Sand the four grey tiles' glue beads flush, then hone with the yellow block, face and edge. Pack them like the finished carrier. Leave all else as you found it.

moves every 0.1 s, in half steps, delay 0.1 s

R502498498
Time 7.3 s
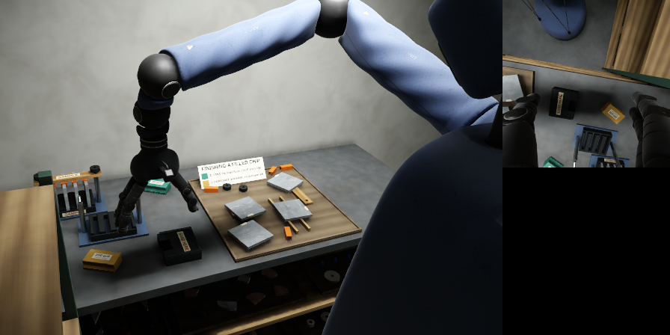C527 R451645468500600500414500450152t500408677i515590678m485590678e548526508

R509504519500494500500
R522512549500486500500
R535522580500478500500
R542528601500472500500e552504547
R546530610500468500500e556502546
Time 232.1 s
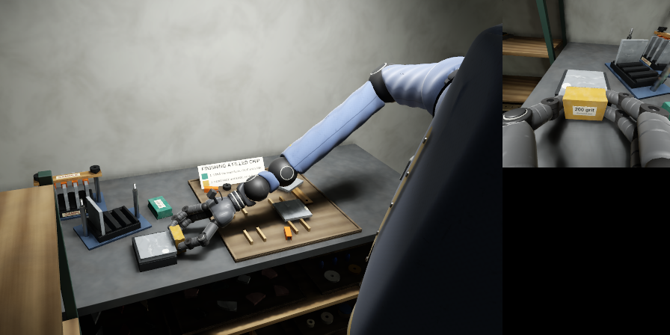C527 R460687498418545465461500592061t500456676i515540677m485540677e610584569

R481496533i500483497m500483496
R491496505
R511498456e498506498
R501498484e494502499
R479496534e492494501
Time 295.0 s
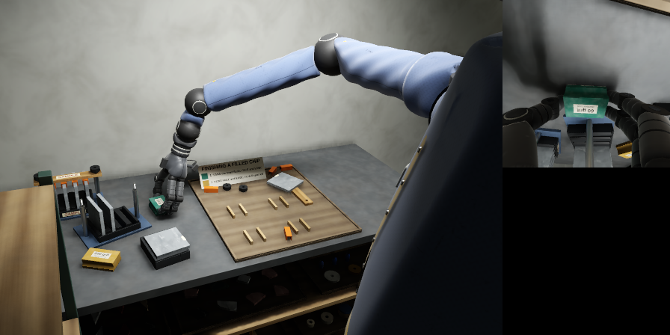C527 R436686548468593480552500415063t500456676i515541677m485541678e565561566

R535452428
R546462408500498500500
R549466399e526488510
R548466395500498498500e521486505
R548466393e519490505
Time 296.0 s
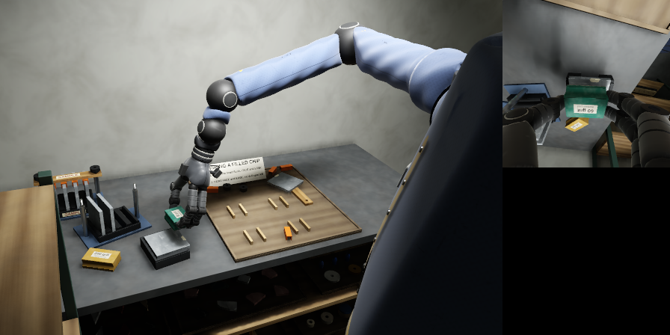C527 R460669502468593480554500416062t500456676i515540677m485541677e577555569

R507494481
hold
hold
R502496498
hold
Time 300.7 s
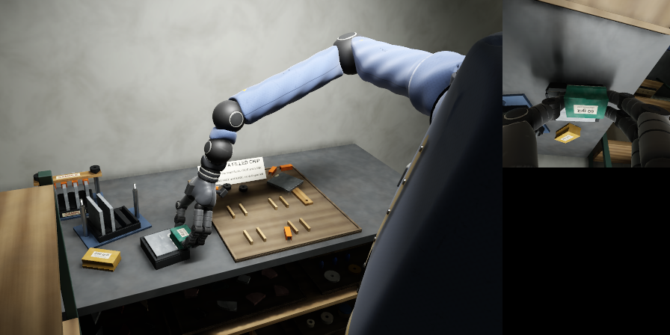C527 R462682500467592478553499415061t500457676i515541677m485541677e577561569

R523504464
R508504489
R481504531
R495504507
R522504462e502504500
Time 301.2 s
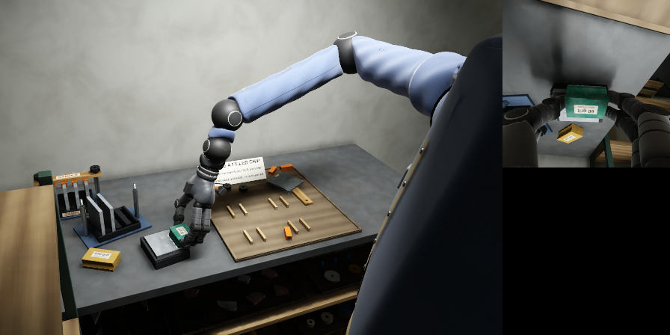C527 R461682502467592478553499415061t500457676i515541677m485541677e578562569

R508504487e500500500
R480504529
R495504507
R523504464
R508504487
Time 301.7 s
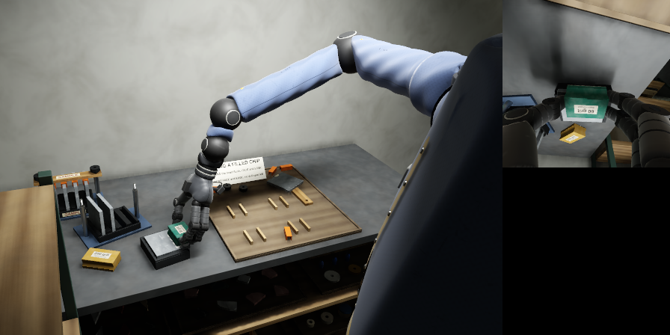C527 R462682501467592478553499415061t500457676i515541677m485541677e578562569

R480504529
R495504507e496498499
R523504464
R508504487
R482504529
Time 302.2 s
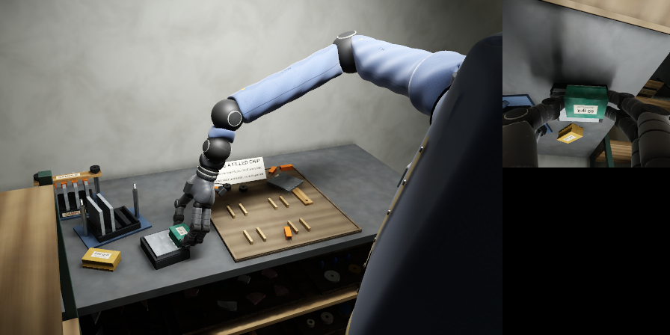C527 R462682499467592478553499415061t500457676i515541677m485541677e577562569

R495504507
R523504464
R508504487
R477504536e494496499
R474504541
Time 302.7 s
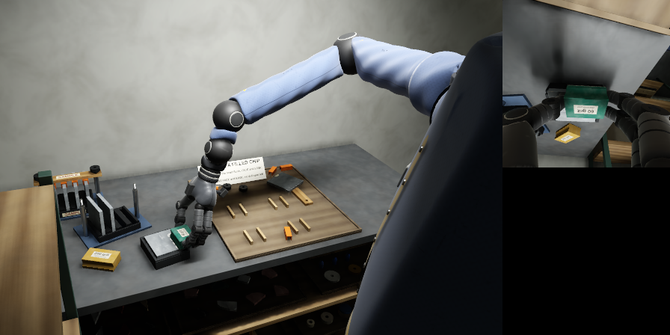C527 R461682502467592478553499415061t500457676i515541677m485542677e577562569

R489504518
hold
Rt500520496m500482497
R503504493
R521504464
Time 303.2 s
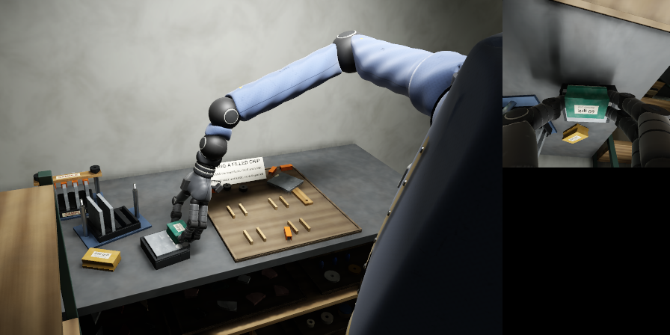C527 R459682504467592478553499415061t500457676i515541677m485542677e577561569

R536504444
R511504482
R480504529
R495504507
R523504464e502504500
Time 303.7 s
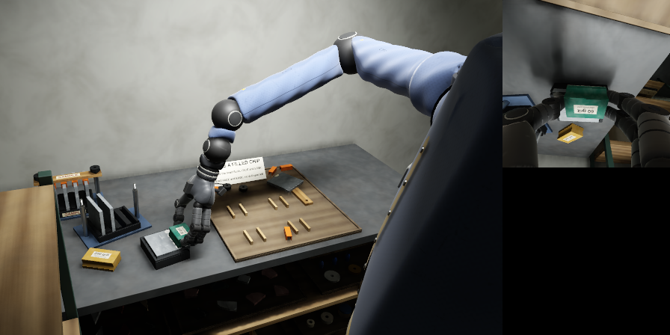C527 R461682502467592478553499415061t500456676i515540677m485541677e578562569

R508504487e500502500
R482504529e496502499
R495504507e500502500
R521504464
R508504487
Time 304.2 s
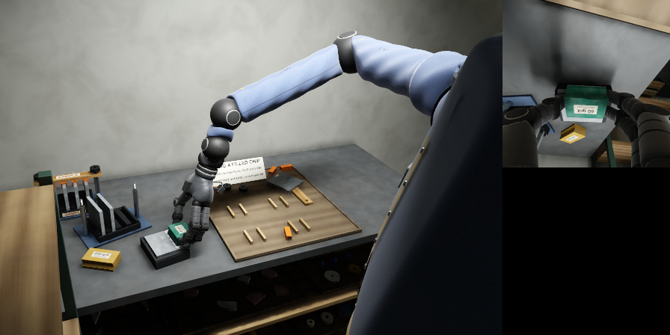C527 R462682501467592478553499415061t500456676i515540677m485541677e578562569

R481504531
R485504523
R506504487
R513504478
hold
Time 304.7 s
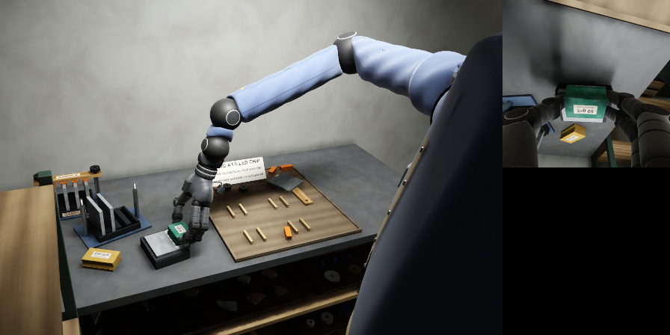C527 R461682501467592478553499415061t500456676i515540677m485541677e578562569

hold
R505504493
R505500493
R503478493
R499450492e502474502
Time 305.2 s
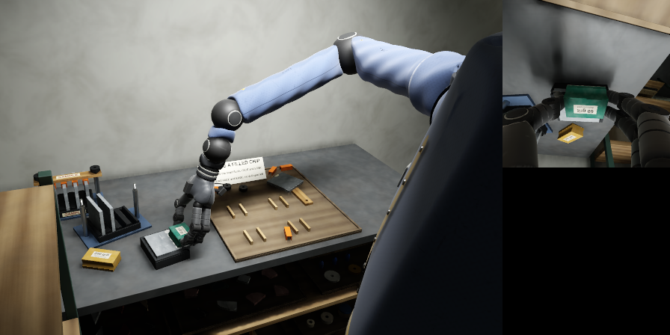C527 R462681500467592478553499415061t500457676i515540677m485541677e578562569

R497436492e502466502
R497442494
R499462496
R500480498
R500492498
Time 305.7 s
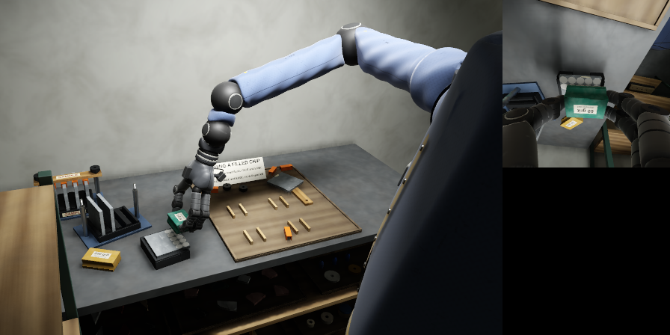C527 R461669500467592478553499415061t500457676i515540677m485541677e579555570

hold
R499496496
hold
hold
hold
hold
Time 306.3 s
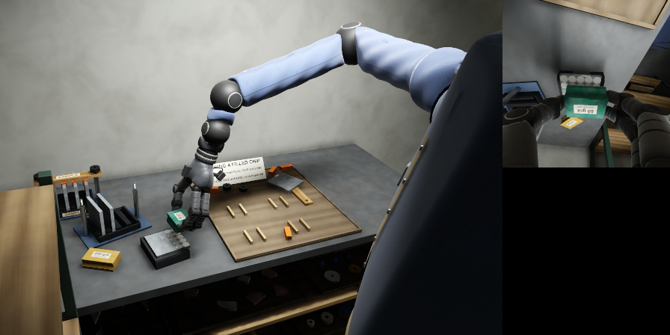C527 R461669500467592478553499415061t500457676i515540677m485541677e578555570

hold
R502498498
hold
R502498498
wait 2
R516496512492500513500e563502512
R532496525482500529500e631520520
R546494535478500538500
R546492535476500540500
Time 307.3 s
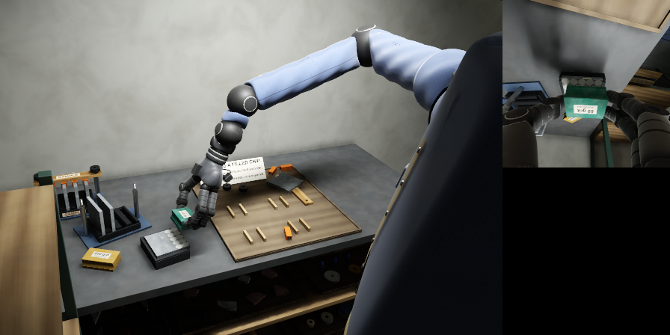C527 R467668505450580468553499415061t500457676i515540677m485541677e600559573

R542496534476500540500
R537498533469508537500
R537500529456520529500
R532498523445534509500
R521496517436546482500
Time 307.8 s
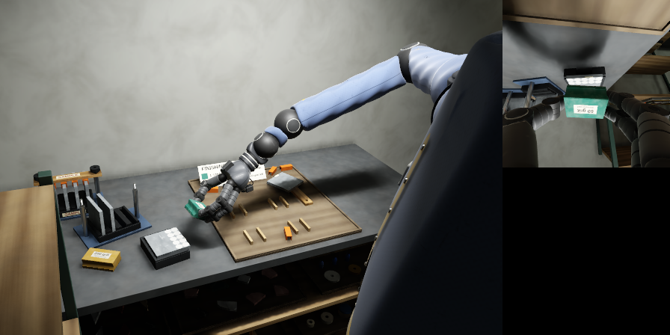C527 R475667512430555455541481411061t500457676i515540677m485541677e631568570

R511498506430550464500e518504497
R504500501429552459500
R502500500428552457500
R504500497430550456500
R504500497431550458500
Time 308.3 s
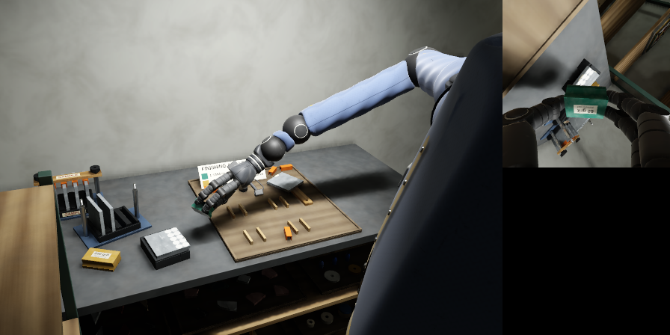C527 R477668514429553455481423439061t500457676i515540677m485541677e634570570

R504502497429552459500
R502500498429552459500e504502499
R502502498428550457500
R500502498428550457500
R502504498429550459500
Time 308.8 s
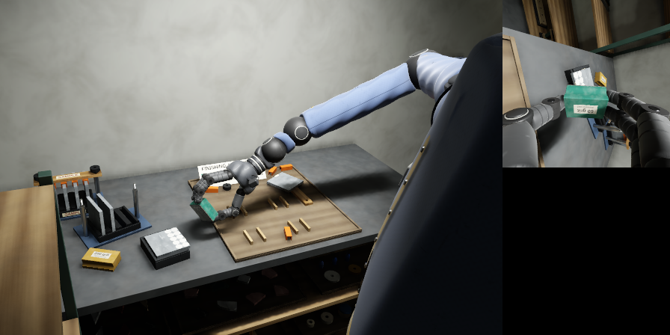C527 R477669514428552454436425516061t500457676i515540677m485541677e635572569

R502502500429550459500
R504504497429550459500
R504506497429550459500e504510497
R505512495431546462500
R513534492447532474500
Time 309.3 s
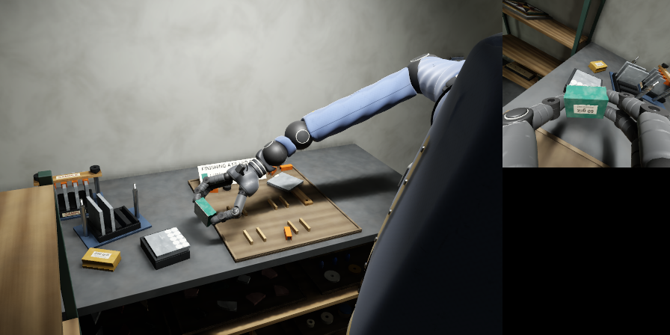C527 R478672514427550454440485579061t500457676i515540677m485541677e637575569

R519556491468518487500
R515558492485508496500e490524498
R507544495
R503524495
R503512495
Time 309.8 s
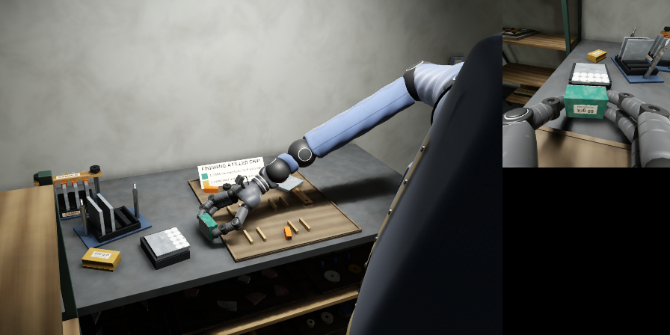C527 R480684513426547452446501584061t500457676i515540677m485541677e635581568

R502502498500502500500
hold
hold
hold
R484498486
R466500477502500500500
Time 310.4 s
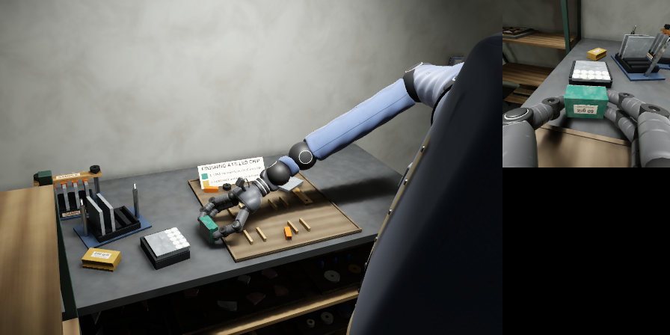C527 R479685512426547453447501585061t500457676i515540677m485541677e634582568

R457502470
R457504470502502498500
R463502473
R472500478
R479498483e476506502
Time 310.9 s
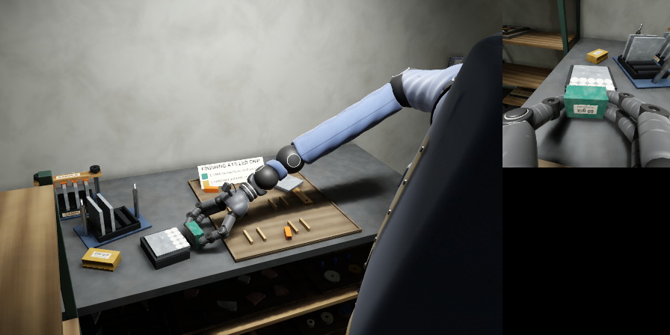C527 R469687505426548454447501585061t500457676i515540677m485541677e624587568

R486496488e480502501
R491496491t500522495i500485498
hold
hold
hold
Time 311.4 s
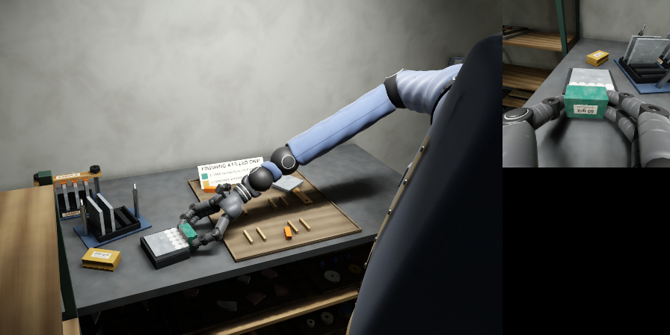C527 R467687504426548454448501585061t500457676i515541677m485541677e621587569

R499498496
R497498494
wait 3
R509498478
R513498470
R492496503
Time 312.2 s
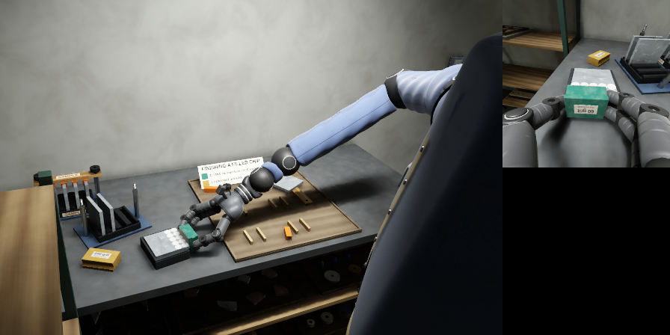C527 R468687501426549454448501585061t500457676i515541678m485541678e622587568

R471496537
R489496508
R516498463e508502499
R502496488e498500500
R478494528e484496502
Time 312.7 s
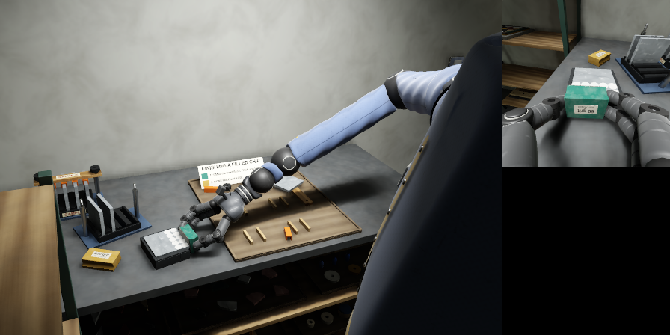C527 R467687503426548454448501585061t500457676i515541678m485541678e621587569

R490496504
R516498463
R504498487
R480496525
R490498504
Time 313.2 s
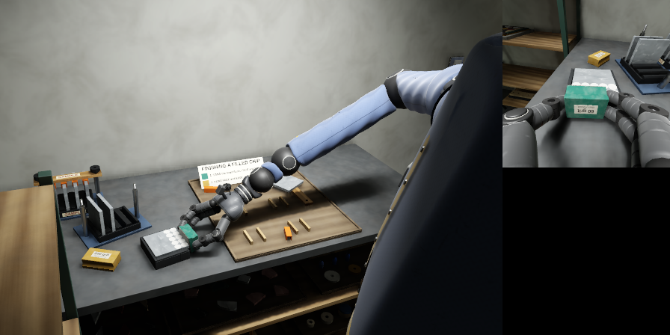C527 R466686505426548454447501585061t500457676i515541678m485541678e621587569

R516498463
R504498487
R478494528e484496502
R491496505
R516496463
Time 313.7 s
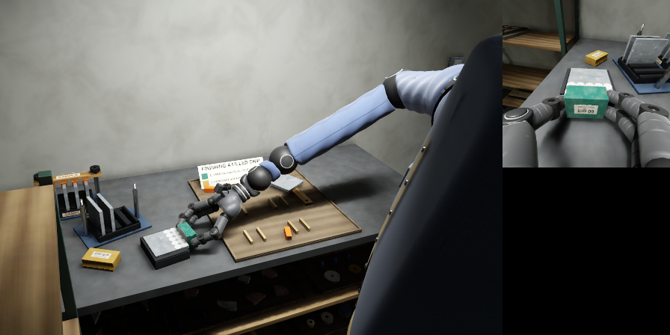C527 R466687504426549454447501585061t500457676i515541678m485541678e621587569

R502498488
R478496528
R491496505
R517498465
R504496487e498498500
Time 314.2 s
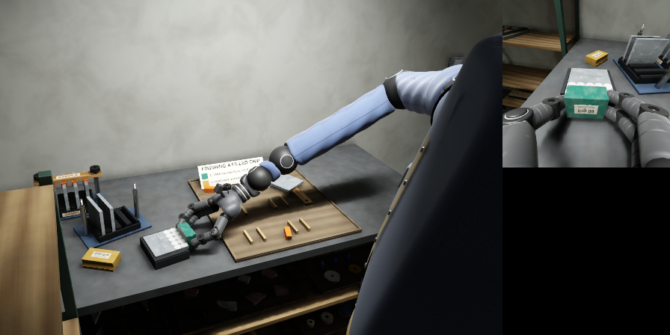C527 R468687502426549454447501585061t500457676i515541678m485541678e622588568

R478494528
R491496505
R518500463
R504498487
R478496530
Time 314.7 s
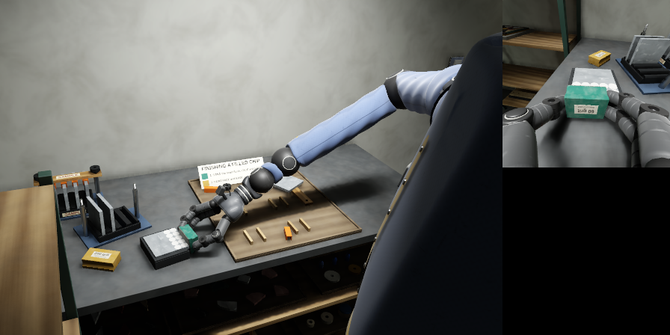C527 R466687504426548454448501585061t500457676i515541678m485541678e622587568

R491496507e492498501
R516496463e508496501
R504496487
R480496525
R493498505
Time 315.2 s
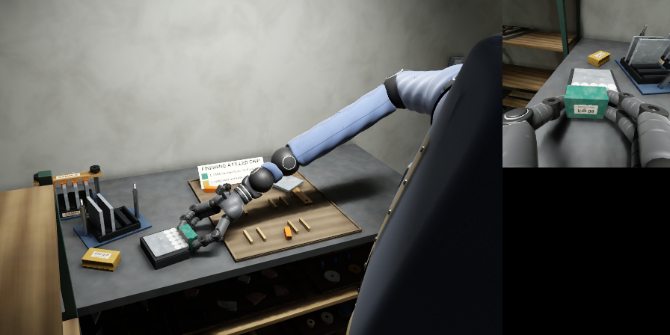C527 R465686506426548454447501585061t500457676i515541678m485541678e620587569

R518498463
R504498487
R478496530e484496502
R491496505
R516496463
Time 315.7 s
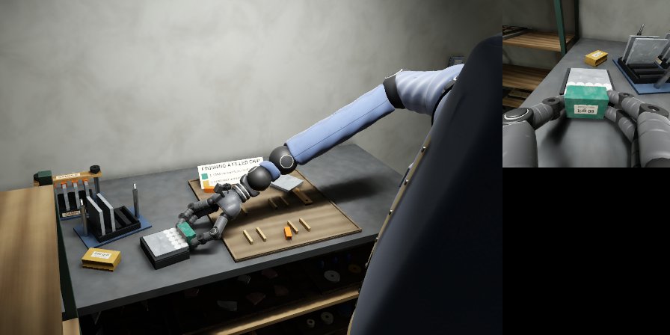C527 R465686505426548454447501585061t500457676i515541678m485541678e620587569

R504498487
R480496527
R493498505
R518498463
R504496487e498498500
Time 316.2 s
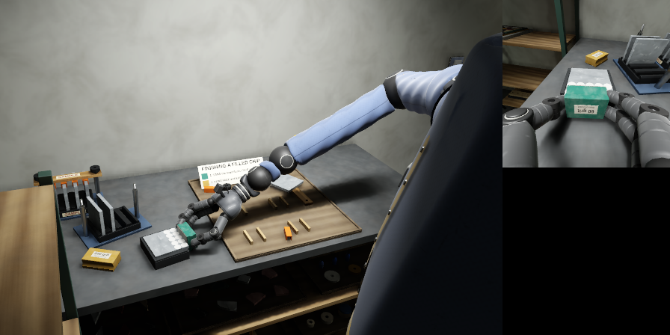C527 R467687502426549454448501585061t500457676i515541678m485541678e622588568

R478494528
R491496505
R520500460
R513498470
R492496503
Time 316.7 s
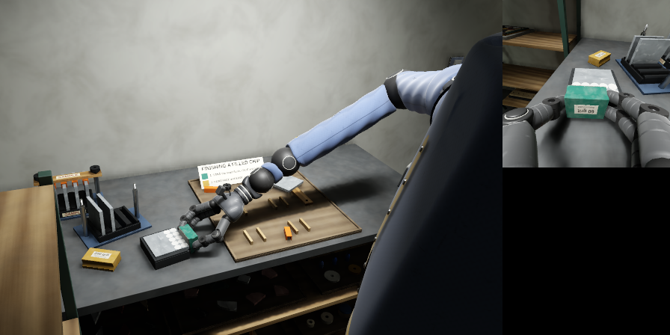C527 R468687501426549454448501585061t500457676i515541678m485541678e622587568

R486496514
hold
hold
hold
R507496481
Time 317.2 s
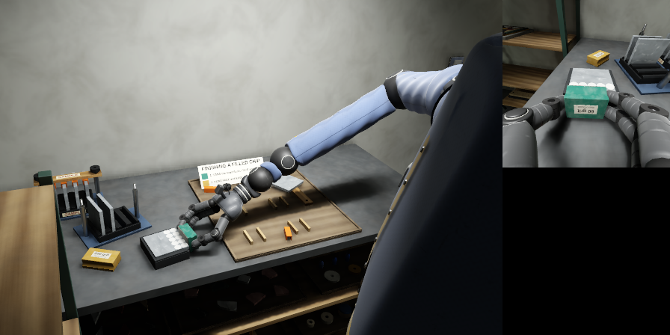C527 R466687504426549454447501585061t500457676i515541678m485541678e621587569

R512496472
R490496504t500520495i500483496e492498501
R471496537e480496503
R489496508e492498501
R518500463
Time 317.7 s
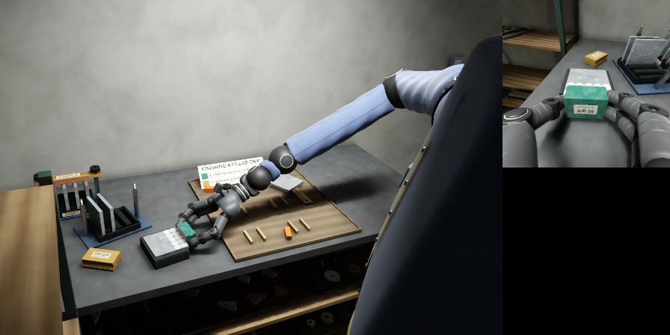C527 R465686505426548453447501585061t500457675i515541677m485541678e620587569

R504498485
R478496526
R491496505
R516498463
R504498487
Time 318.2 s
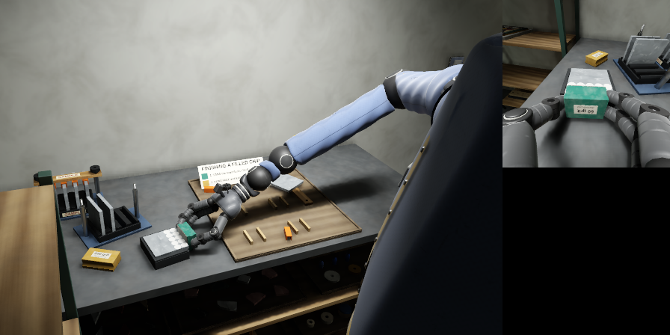C527 R467687503426549454448501585061t500457675i515541677m485541677e622587568

R478496526e484496502
R490496504
R516496463
R504498487
R480496527
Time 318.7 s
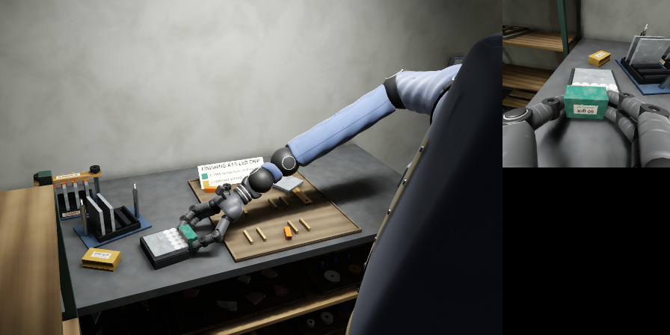C527 R467687502426549454448501585061t500457675i515540677m485540677e621587569

R491496505
R520498460
R514498472e504500499
R493496505
R486496514
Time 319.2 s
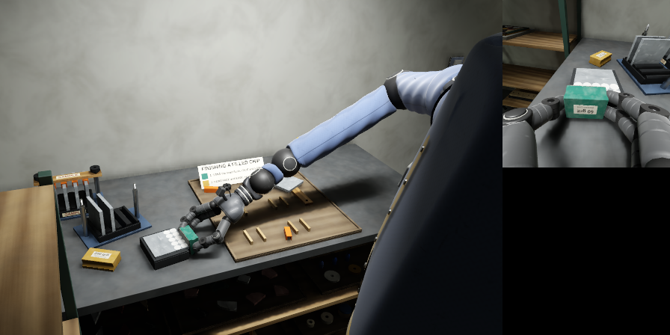C527 R467686502426548454448501585061t500457675i515540677m485540677e621587569

hold
R496496501
R498496498
R501496494
R509496478
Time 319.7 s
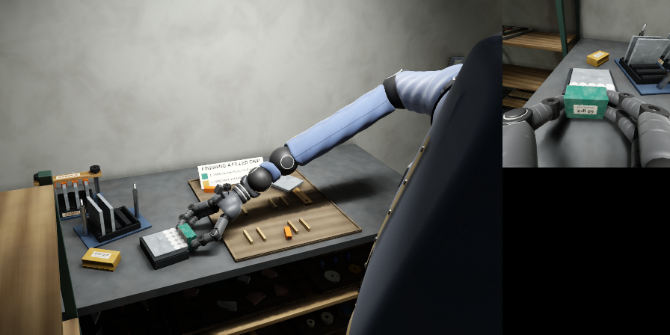C527 R466686503426549454448501585061t500457675i515540677m485541677e621587569

R512498472
R491498505
R471496537
R489496508
R516498463e508502499
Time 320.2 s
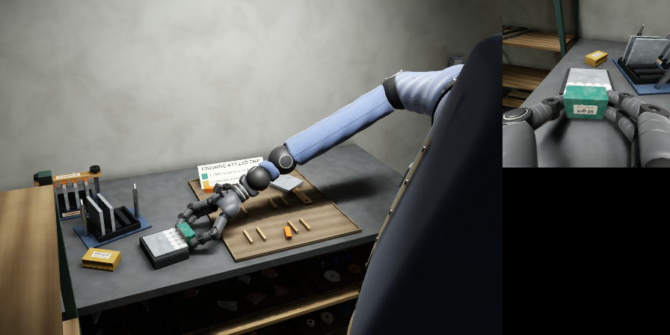C527 R466687504426549454447501585061t500457675i515540677m485541677e620588568

R504496485e496498501
R478494528
R493496505
R518500463
R504498487
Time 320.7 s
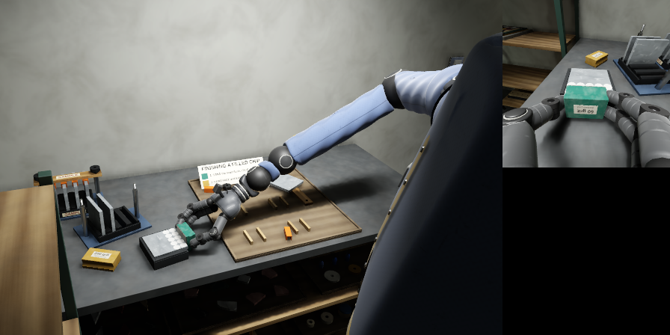C527 R466687502426549454448501585061t500457675i515540677m485541677e621587568

R478494530
R493496505e494498501
R518498463e510498500
R504496487e502500500
R479496532e488498502
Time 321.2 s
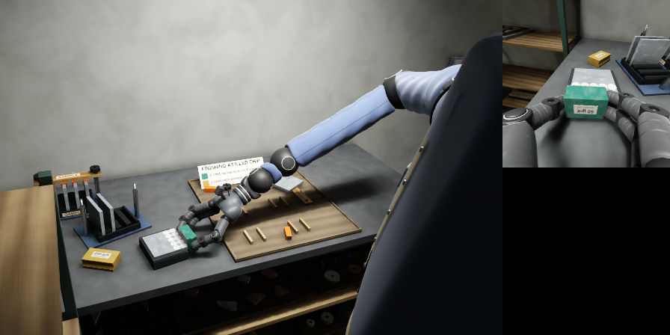C527 R466686502426548454448501585061t500457675i515540677m485540677e621587569

R483498523
R506500487
R512498476
hold
hold
